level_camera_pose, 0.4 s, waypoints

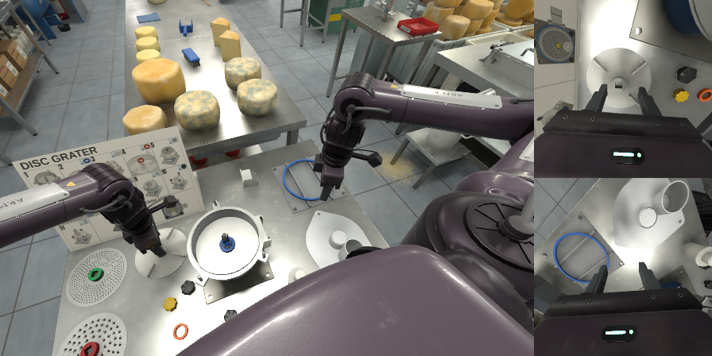R 164 533 379, 0 100 0, -21 0 -98, 56. L -312 638 257, 0 100 0, 51 -1 -86, 56. Base. Camera 714, 0 79 61, 100 0 0
R541633345500600500479500402056 L422659314500600500551499414056 B500500500

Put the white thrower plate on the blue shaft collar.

L419666315500600500553500415056
